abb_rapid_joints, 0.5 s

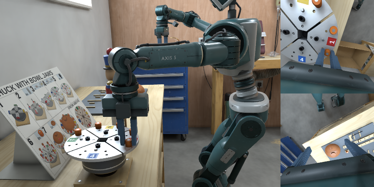R joints 116 34 -90 104 -66 98 -108, 402 -108 283, 0 0 -100, 0 100 0, 110. L joints 84 96 -83 56 90 -91 64, 254 748 124, 0 0 -100, -97 -25 0, 19. Torso joints 408. Base. Camera 1 1263 403, 37 -89 -26, -93 -36 -6
T_ROB_R: MoveAbsJ [115.9,33.5,-90.4,103.6,-65.5,98.2,-108.1], vmax, fine, tool0;
T_ROB_R: g_MoveTo 110.0;
T_ROB_L: MoveAbsJ [84.0,96.3,-83.2,56.2,90.1,-90.9,64.3], vmax, fine, tool0;
T_ROB_L: g_MoveTo 18.7;
Set_torso [407.6];
Set_base [0.0,0.0,0.0];

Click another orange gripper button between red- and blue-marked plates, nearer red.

T_ROB_R: MoveAbsJ [115.8,33.5,-90.4,103.6,-65.6,98.1,-108.0], vmax, fine, tool0;
T_ROB_L: MoveAbsJ [84.0,96.2,-83.1,55.9,90.0,-91.0,64.2], vmax, fine, tool0;
T_ROB_L: g_MoveTo 29.7;
Set_base [0.1,0.0,0.0];
